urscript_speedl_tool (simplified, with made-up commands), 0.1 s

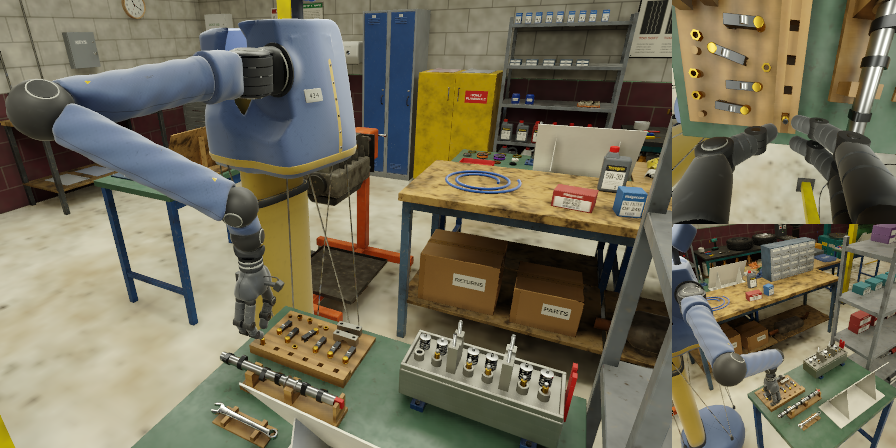R -215 696 918, 1 100 1, -44 1 -90, 16, tips 0 -20 176, 15 18 178, -15 18 178. Camera 763, -1 41 91, 100 2 0

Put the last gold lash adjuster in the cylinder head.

speedl(in_tool([-0.002, 0.002, 0.042, 0.00, 0.00, 0.00]), a=5)
rq_move(228)
set_thumb([0.000, 0.000, 0.000])
set_index([0.000, 0.000, 0.000])
set_middle([0.000, 0.000, 0.000])
